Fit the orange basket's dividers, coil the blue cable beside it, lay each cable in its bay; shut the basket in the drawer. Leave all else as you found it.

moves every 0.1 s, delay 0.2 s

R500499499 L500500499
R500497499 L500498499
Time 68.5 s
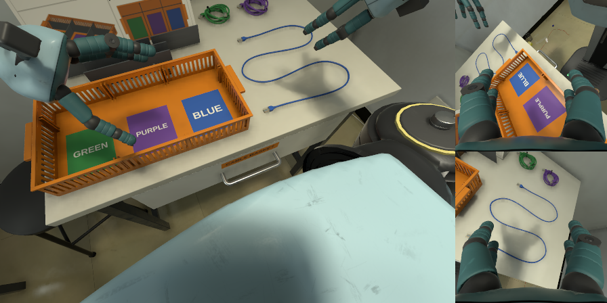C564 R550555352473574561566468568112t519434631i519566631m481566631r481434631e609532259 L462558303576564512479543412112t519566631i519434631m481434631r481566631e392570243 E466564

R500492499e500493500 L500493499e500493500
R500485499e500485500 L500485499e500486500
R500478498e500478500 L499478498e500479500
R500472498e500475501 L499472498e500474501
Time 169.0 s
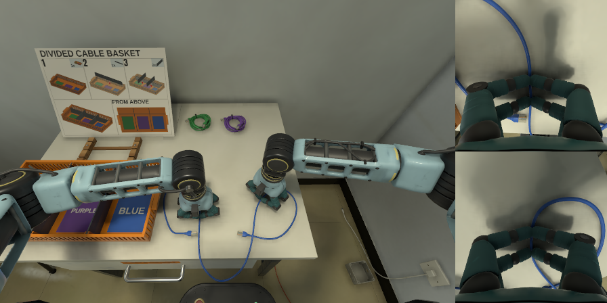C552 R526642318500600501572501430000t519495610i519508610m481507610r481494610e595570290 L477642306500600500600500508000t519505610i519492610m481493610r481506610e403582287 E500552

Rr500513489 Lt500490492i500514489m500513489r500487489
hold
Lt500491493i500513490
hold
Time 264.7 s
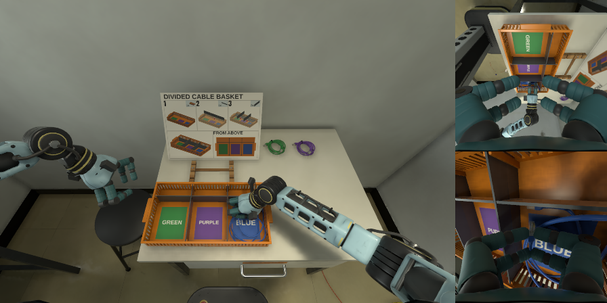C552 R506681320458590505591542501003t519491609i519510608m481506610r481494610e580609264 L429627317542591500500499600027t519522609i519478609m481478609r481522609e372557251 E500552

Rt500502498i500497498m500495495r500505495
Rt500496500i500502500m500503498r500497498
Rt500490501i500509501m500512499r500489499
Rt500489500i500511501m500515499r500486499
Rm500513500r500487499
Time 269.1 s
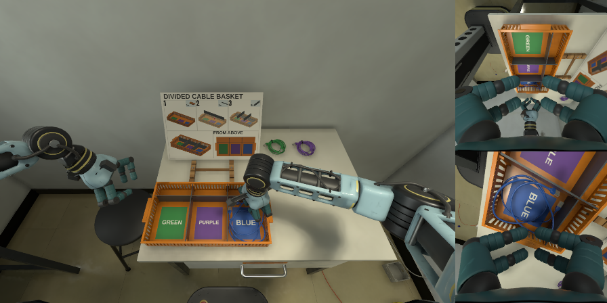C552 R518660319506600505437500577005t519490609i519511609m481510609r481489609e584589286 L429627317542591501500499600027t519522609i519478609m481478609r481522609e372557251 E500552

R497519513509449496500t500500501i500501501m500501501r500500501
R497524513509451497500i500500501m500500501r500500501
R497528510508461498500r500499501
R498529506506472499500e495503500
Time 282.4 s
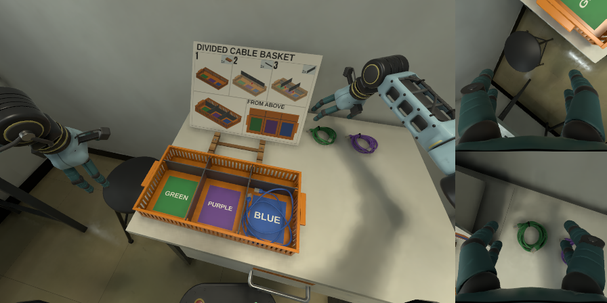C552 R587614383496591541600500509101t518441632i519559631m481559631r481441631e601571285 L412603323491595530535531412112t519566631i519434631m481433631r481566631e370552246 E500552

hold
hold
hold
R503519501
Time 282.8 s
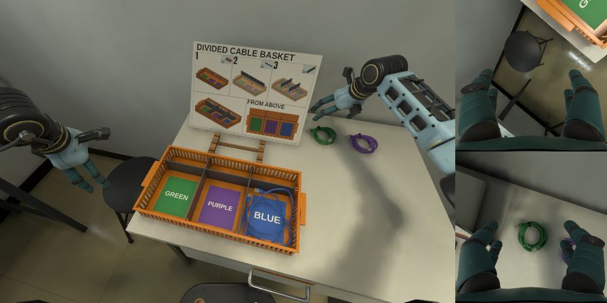C552 R587614383496591541600500509101t518441632i519559631m481559631r481441631e601571285 L412603323491595530535531412112t519566631i519434631m481433631r481566631e370552246 E500552

R506539502500499500500
R505546502
R502540502
R497532501
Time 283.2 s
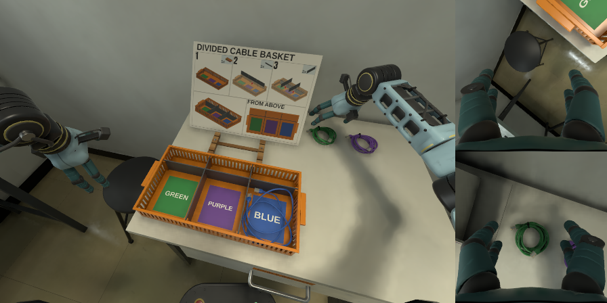C552 R588626384496591540600500510101t518441632i519559631m481559631r481441631e598574285 L412603323491595530535531412112t519566631i519434631m481433631r481566631e370552245 E500552

R496526500
R496516499
R498508499
hold
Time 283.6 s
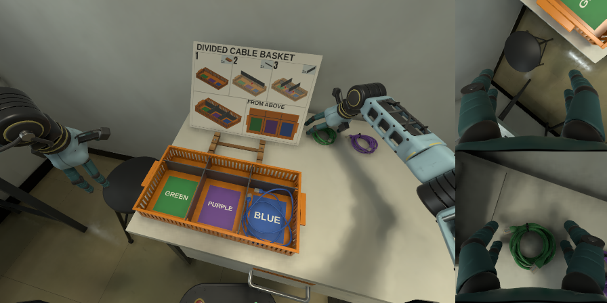C552 R587634384496591541600500510101t518441632i519559631m481559631r481441631e596578286 L412603323491595530535531412112t519566631i519434631m481433631r481566631e370552245 E500552

hold
hold
Rt500505500i500494500m500495500r500506500
Rt500511500i500488500m500488500r500512500
Rr500512500
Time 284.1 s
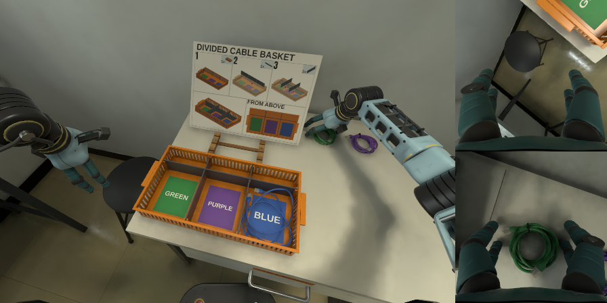C552 R587635384496591541600500510100t518442632i519558631m481558631r481442631e595578286 L412603323491595530535531412112t519566631i519434631m481433631r481566631e370552245 E500552

Rt500510500i500489500m500489500r500512500
Rt500510500i500489500m500489500r500512500
Rt500510500i500489500m500488500r500512500
Rt500510500i500489500m500488500r500512500
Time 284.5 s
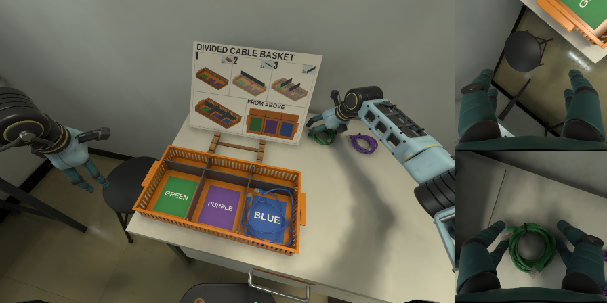C552 R587635384496591541600500510069t519457632i519543631m481545631r481456631e595578286 L412603323491595530535531412112t519566631i519434631m481433631r481566631e370552246 E500552

Rt500509500i500495500m500488500r500511500
Rt500504500i500495500m500499500r500500499
Rm500498500r500502500
Rt500505499i500490499m500490499r500511499
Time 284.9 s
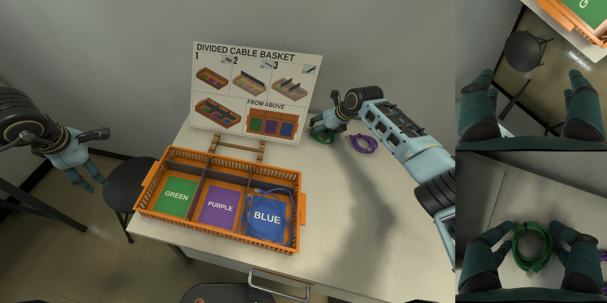C552 R587635384496591541600500510053t519466632i519536631m481541631r481459631e596578286 L412603323491595530535531412112t519566631i519434631m481433631r481566631e370552246 E500552

Rt500502499i500497500m500493500r500509500
Rt500504499i500495499m500495500r500506500
Rt500509499i500488498m500486499r500515499
Rt500504500i500494499m500493500r500507500
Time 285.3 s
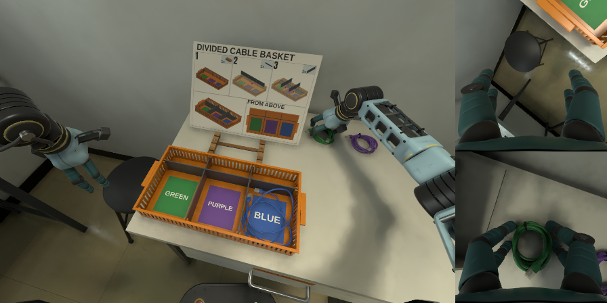C552 R587635384496591541600500510043t519470631i519529631m481540631r481460631e596578286 L412603323491595530535531412112t519566631i519434631m481433631r481566631e370552246 E500552

Rt500508498i500487497m500484498r500516498
Rt500493501i500509501m500493500r500508500
Rt500493501m500492500r500510500
Rm500492500r500510500
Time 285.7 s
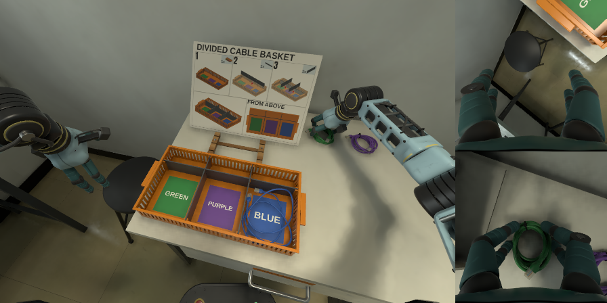C552 R587635384496591541600500510034t519473630i519524630m481537631r481461631e596578286 L412603323491595530535531412112t519566631i519434631m481433631r481566631e370552246 E500552

Rm500490500r500512499
Rr500513499
Rm500489499r500514498
R501497499m500488499r500515498
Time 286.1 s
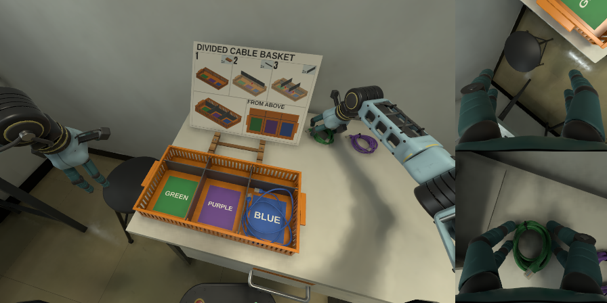C552 R587635384496591541600500510047t519468631i519532631m481537632r481462632e596578286 L412603323491595530535531412112t519566631i519434631m481433631r481566631e370552246 E500552

R501486499m500487499r500516498
R500471499m500487498r500516498e506488502
R500454499m500489498r500514498e509482501
R499443496r500510498
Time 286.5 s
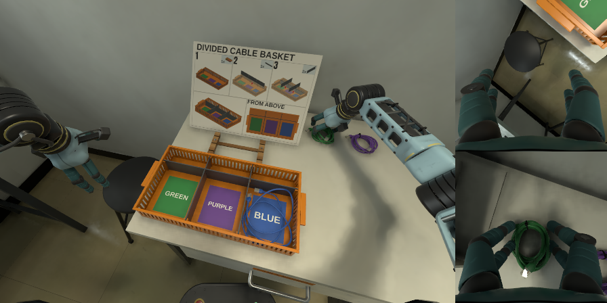C552 R587629384496591541600500510048t519468631i519532631m481530631r481471631e597577285 L412603323491595530535531412112t519566631i519434631m481433631r481566631e370552245 E500552

R496446482r500507498
R492457466m500495499r500505499
R489474450r500503499
R486488441m500497500r500502500
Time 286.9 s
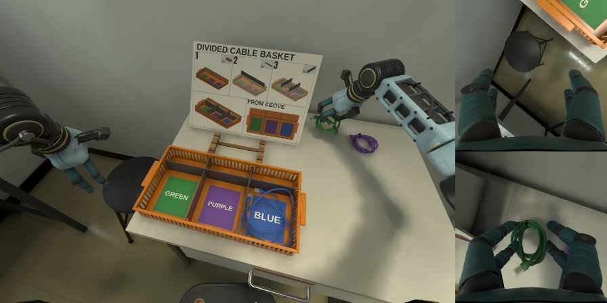C552 R585611377496591542600499510048t519468631i519532631m481528630r481474630e604571282 L412603323491595530535531412112t519566631i519434631m481433631r481566631e370552245 E500552

R484497436r500501500
R483500434m500498500r500501500e529487456
R483500434m500498500r500501500
R480500436m500498500r500501500
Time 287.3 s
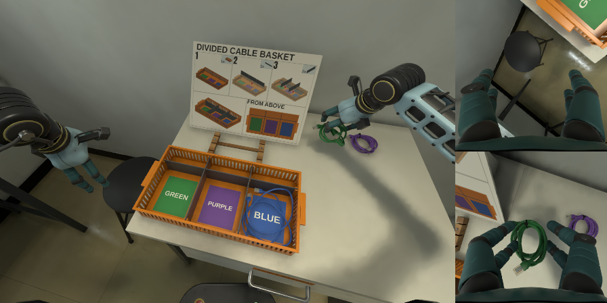C552 R579610355497591542600499509048t519468631i519532631m481529631r481471631e615569266 L412603323491595530535531412112t519566631i519434631m481433631r481566631e370552246 E500552

R469500444498495501500m500499500
R457500455498490501500m500499500r500501499
R446501469499485501500m500499500
R439501481499482501500m500499500
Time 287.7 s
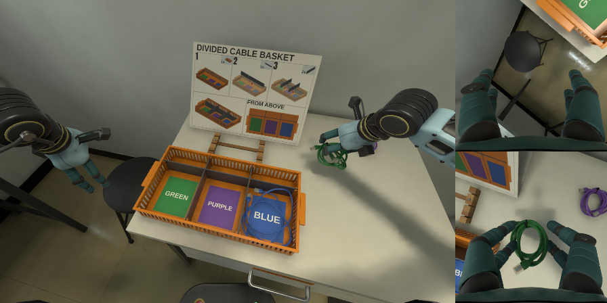C552 R568610337494591541599499516048t519468631i519532631m481531631r481469631e621564256 L412603323491595530535531412112t519566631i519434631m481433631r481566631e370552246 E500552

R436500487499481500500
R435499489499480500500e478522536
R434499489500480501500m500499499r500503500
R435499490500480501500
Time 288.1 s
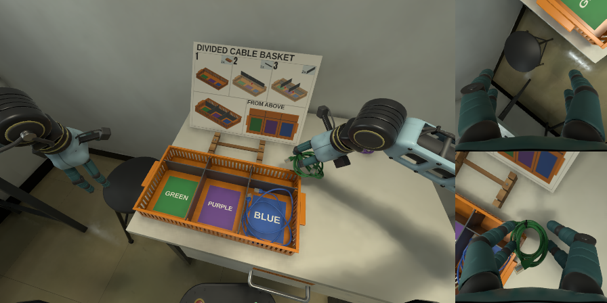C552 R548610332486591538593499536048t519468631i519532631m481531631r481468631e616571265 L412603323491595530535531412112t519566631i519434631m481433631r481566631e370552246 E500552

R435499489500481501500
R435499489500481501500m500498500
R435499490500481501500
R435500490500480501500r500503500
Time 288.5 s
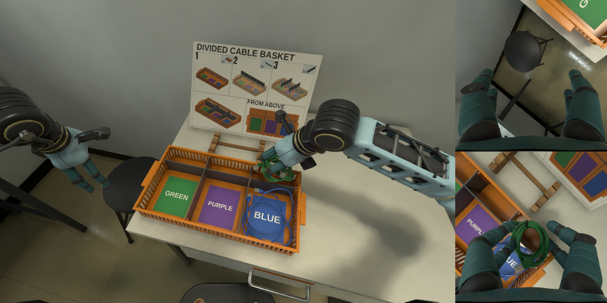C552 R521610328476591533580500560048t519468631i519532631m481533631r481468631e604578278 L412603323491595530535531412112t519566631i519434631m481433631r481566631e370552246 E500552

R436500490500480500500e455506531
R436499489501481500500e454503528
R436499489501481501500m500497500e452501525
R436499489500481501500
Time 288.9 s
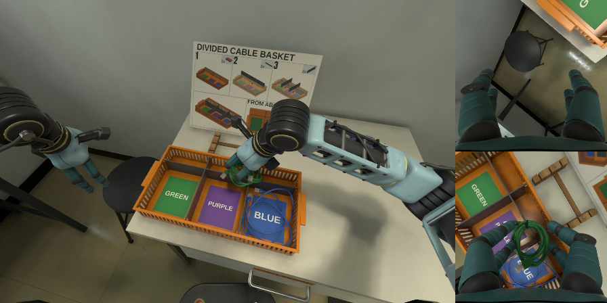C552 R498610325469591526564499577048t519468631i519532631m481533631r481468631e588581290 L412603323491595530535531412112t519566631i519434631m481433631r481566631e371552246 E500552

R436499490500481501500
R436498490500481501500m500497500
R436499490500481501500
R438501491501481502500
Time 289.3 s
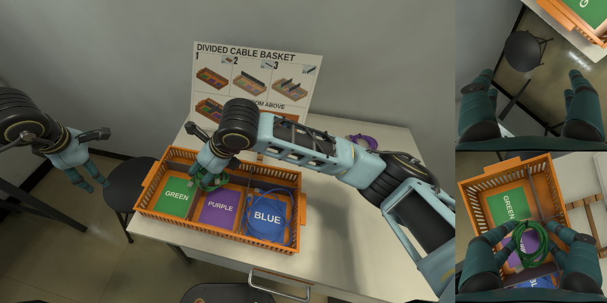C552 R474610321464592517544500590048t519468631i519532631m481532631r481468631e569581297 L412603323491595530535531412112t519566631i519434631m481433631r481566631e371552246 E500552

R447510492501484502500
R460520494501488502500
R478530496500493501500e483507496
R491535498r500504500e495510495
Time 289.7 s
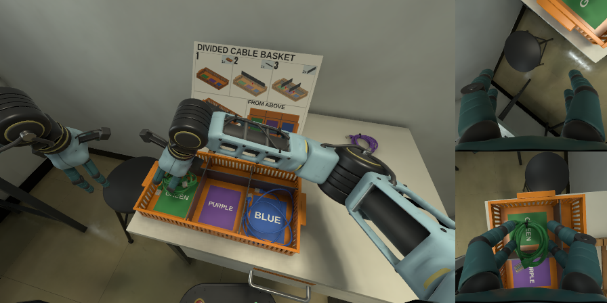C552 R456615319461591511526500597048t519468631i519532631m481532631r481468631e552580298 L412603323491595530535531412112t519566631i519434631m481433631r481566631e371552246 E500552

R499537499
R502536500
R502531500
R502524500r500503499
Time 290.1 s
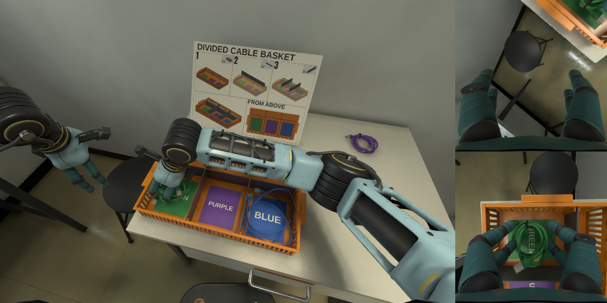C552 R454626318461591510525500597048t519468631i519532631m481532631r481468631e550584296 L412603323491595530535531412112t519566631i519434631m481433631r481566631e371552246 E500552

R502514499
hold
R501501499m500497499
hold
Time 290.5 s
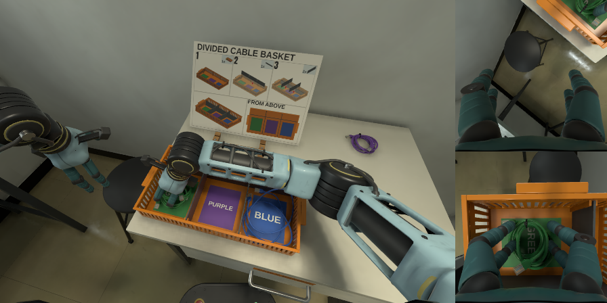C552 R455632319460591510525500597048t519468631i519532631m481532631r481468631e551587295 L412603323491595530535531412112t519566631i519434631m481433631r481566631e371552246 E500552

hold
hold
Rm500497500r500504499
R502499499
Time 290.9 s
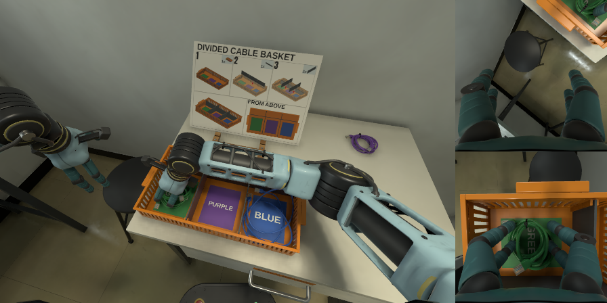C552 R455632319460591510525500597048t519468631i519532631m481532631r481468631e551587295 L412603323491595530535531412112t519566631i519434631m481433631r481566631e371552246 E500552

hold
hold
hold
Rt500494500i500506500m500503500r500497500
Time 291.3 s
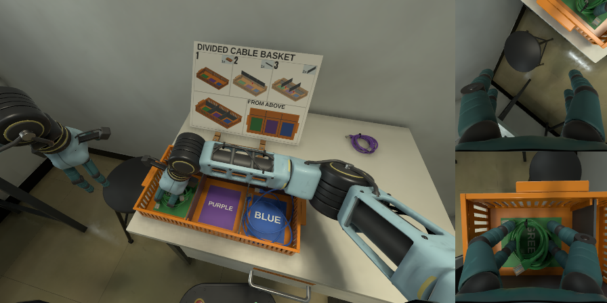C552 R455632319460591510525500597048t519468631i519532631m481532631r481468631e551587295 L412603323491595530535531412112t519566631i519434631m481433631r481566631e371552246 E500552

Rt500482500i500518500m500518501r500483501
Rt500477500i500523500m500528499r500473500
Rm500527498r500472498
Rm500513499r500486499
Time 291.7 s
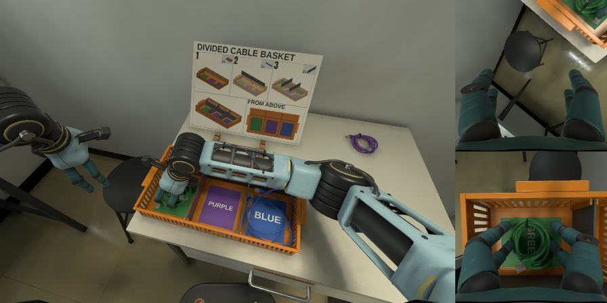C552 R455632319460591510525500597076t519453632i519545632m481545632r481455632e551587295 L412603323491595530535531412112t519566631i519434631m481433631r481566631e371552246 E500552

Rm500502500r500497500
Rr500503501
hold
Rm500498500r500502500
hold
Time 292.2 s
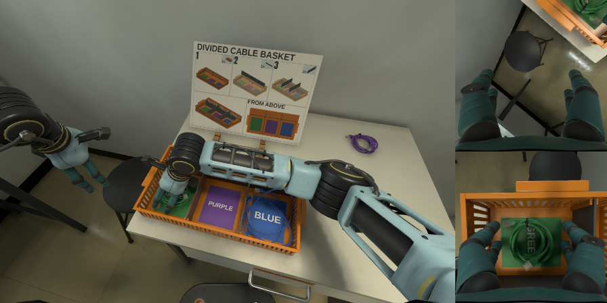C552 R455632319460591510525500597095t519444631i519555631m481557631r481444631e551587295 L412603323491595530535531412112t519566631i519434631m481433631r481566631e371552246 E500552

hold
R501497499t500493500i500508500m500507500r500493500
R501494499
R501491499t500494500i500506500
R501489499
R501488499
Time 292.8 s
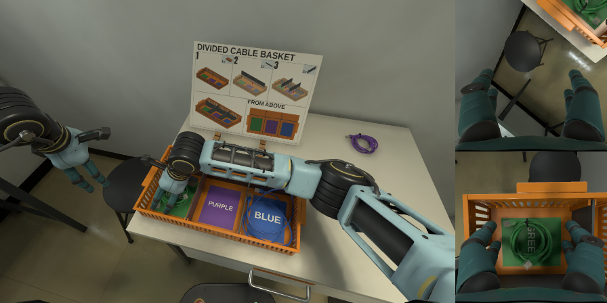C552 R455631318460591510525500597109t518438631i519563631m481562631r481437631e551586295 L412603323491595530535531412112t519566631i519434631m481433631r481566631e371552246 E500552

R501487500
R500484499
R501482499
R501479499
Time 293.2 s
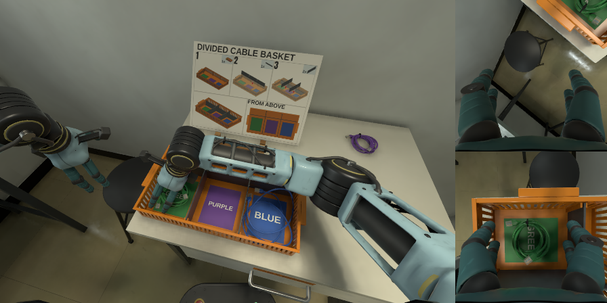C552 R455625318460591510525500597110t518437631i519563631m481563631r481437631e551585296 L412603323491595530535531412112t519566631i519434631m481433631r481566631e371552246 E500552

R501477500
R501471499e498486506
R500467499e497484507
R501469499
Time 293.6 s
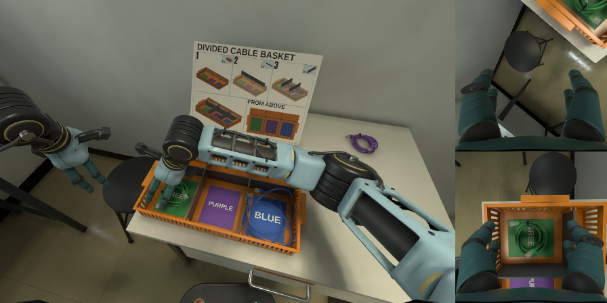C552 R455618318460591510525500597110t518437631i519563631m481563631r481437631e551582297 L412603323491595530535531412112t519566631i519434631m481433631r481566631e371552246 E500552

R501476499
R501485499
hold
hold
